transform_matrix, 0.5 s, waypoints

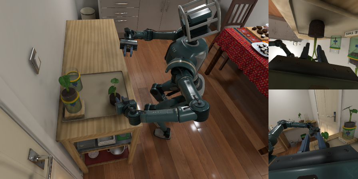R 385 244 266, -27 96 -1, 96 27 1, 26. L 352 467 110, 61 -67 -42, 77 63 10, 26. Base. Camera 166 988 870, 13 -63 -77, -95 -29 8
right matrix: -0.013 0.964 -0.265 0.385 0.008 0.265 0.964 0.244 1.000 0.010 -0.012 0.266; gripper: 0.026
left matrix: -0.199 0.769 0.608 0.352 0.389 0.631 -0.671 0.467 -0.899 0.103 -0.425 0.110; gripper: 0.026
base: 0.000 0.000 0.000

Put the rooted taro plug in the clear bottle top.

right matrix: -0.013 0.964 -0.265 0.385 0.008 0.265 0.964 0.244 1.000 0.010 -0.011 0.266
left matrix: -0.225 0.740 0.634 0.396 0.259 0.673 -0.693 0.432 -0.939 0.008 -0.343 0.088
